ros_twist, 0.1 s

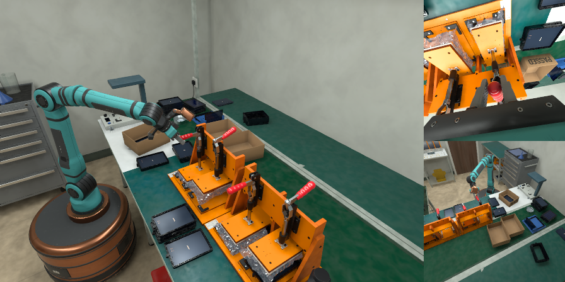R 577 -423 282, 58 1 -82, -2 100 0, 27. Base. Camera 168 -1445 967, 42 73 -54, 86 -50 -1

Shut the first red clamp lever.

twist: {linear: {x: 0.005, y: -0.003, z: -0.004}, angular: {x: 0.00, y: 0.00, z: 0.00}}
gripper: {position: 0.046}
cmd_vel: {linear: {x: 0.000, y: 0.000}, angular: {z: 0.00}}
